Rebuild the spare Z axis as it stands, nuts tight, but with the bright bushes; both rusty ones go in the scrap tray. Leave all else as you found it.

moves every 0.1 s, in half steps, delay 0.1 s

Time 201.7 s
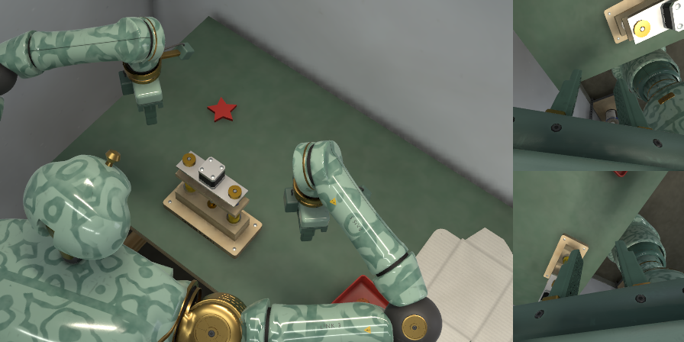C559 R537824413500600500509500400042e576794357 L462820472500600500525500403041e394788470

hold
hold
hold
hold
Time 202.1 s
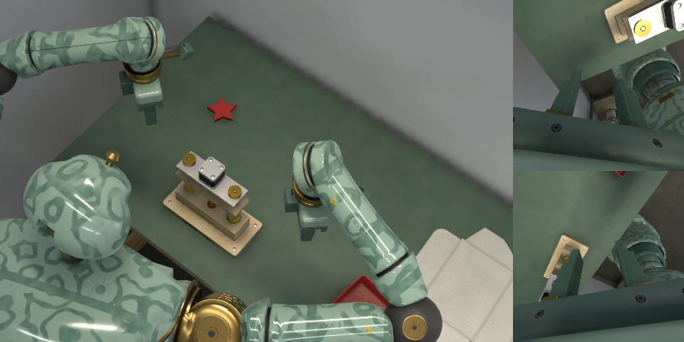C559 R537824413500600500509500400042e576794357 L462820472500600500525500403041e394787470

hold
hold
hold
hold
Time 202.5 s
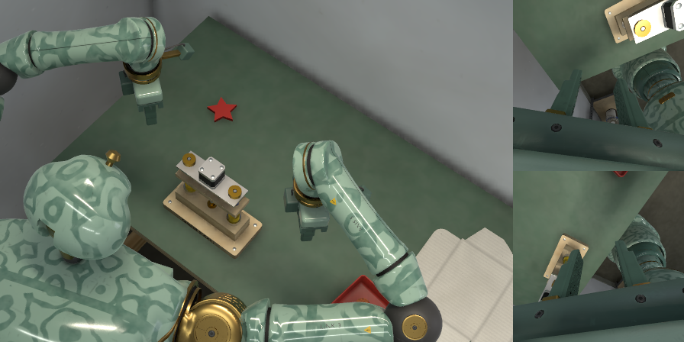C559 R537824413500600500509500400042e576794357 L462820472500600500525500403041e394787470

done
